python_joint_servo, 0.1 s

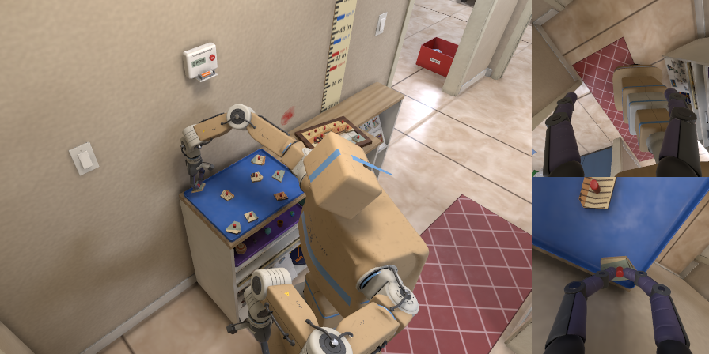R joints -51 129 13 69 -51 36 55, 397 -611 74, -1 1 -100, 64 77 0, 7, tips 0 -13 145, 0 10 146. L joints 119 25 -97 113 -83 22 -92, 367 162 182, 1 0 -100, 0 -100 0, 126, tips 0 75 146, 0 -74 147. Torso joints 417. Base. Camera 507 592 1286, -24 -67 -70, -95 32 1
right.servo_j([-0.889, 2.254, 0.228, 1.200, -0.898, 0.624, 0.962])
right.gripper.move(0.007)
right.move_thumb(0.000, -0.013, 0.145)
right.move_index(0.000, 0.010, 0.146)
left.servo_j([2.069, 0.438, -1.699, 1.967, -1.451, 0.382, -1.613])
left.gripper.move(0.126)
left.move_thumb(0.000, 0.075, 0.146)
left.move_index(0.000, -0.074, 0.147)
torso.move(0.417)
base.move(0.000, 0.000, 0.000)

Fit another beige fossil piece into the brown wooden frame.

right.servo_j([-0.882, 2.252, 0.225, 1.203, -0.902, 0.624, 0.961])
right.gripper.move(0.000)
right.move_thumb(0.000, -0.002, 0.141)
right.move_index(0.000, -0.004, 0.140)
